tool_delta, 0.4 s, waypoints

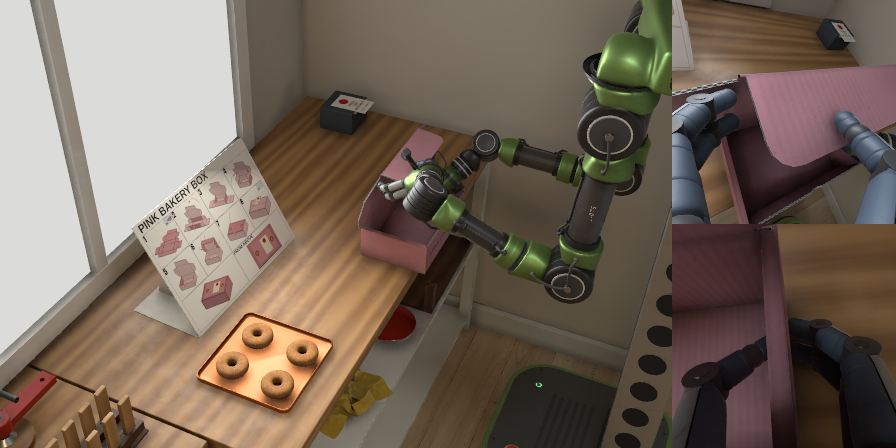R 230 1385 1925, -60 74 30, 45 0 89, 3, tips 0 -10 142, 12 10 145, -12 10 144. L 155 1175 1711, -40 50 77, 76 -28 59, 83, tips 0 53 145, 12 -48 147, -12 -47 147. Base. Camera 1414, 0 61 79, 100 0 0

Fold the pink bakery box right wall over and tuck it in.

R493499508500504500497t500517491i500483492m500485493 L486468478524504502509t500503501i500493500m500492500 B500500500
